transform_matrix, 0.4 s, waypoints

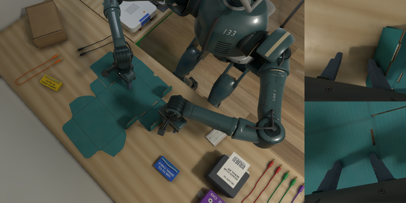R 470 -186 796, 12 0 -99, -2 -100 0, 60. L 469 118 816, 7 0 -100, -1 -100 0, 54. Base. Camera 683 259 1725, -24 -28 -93, -73 69 -2
right matrix: 0.993 -0.019 0.116 0.470 -0.019 -1.000 -0.002 -0.186 0.116 0.000 -0.993 0.796; gripper: 0.060
left matrix: 0.997 -0.013 0.072 0.469 -0.013 -1.000 0.003 0.118 0.072 -0.004 -0.997 0.816; gripper: 0.054
base: 0.000 0.000 0.000

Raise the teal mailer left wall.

right matrix: 0.993 -0.019 0.113 0.470 -0.019 -1.000 -0.001 -0.186 0.113 -0.001 -0.994 0.789
left matrix: 0.994 -0.012 0.113 0.468 -0.011 -1.000 -0.006 0.114 0.113 0.005 -0.994 0.793
